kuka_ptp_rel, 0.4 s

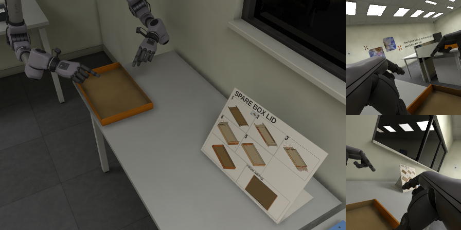R joints -11 9 105 -110 51 134, 422 -75 933, 21 57 -80, 76 42 50, 71, tips 15 -12 123, 26 105 125, 5 43 74, -11 40 66, -27 38 60. L joints -13 25 102 -91 46 128, 420 162 933, 22 -56 -80, -76 42 -50, 71, tips 15 12 123, 26 -104 125, 5 -44 74, -11 -40 66, -27 -37 59. Torso joints 499. Camera 1669 -353 1786, -66 37 -66, 49 87 0

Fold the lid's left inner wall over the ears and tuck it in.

END
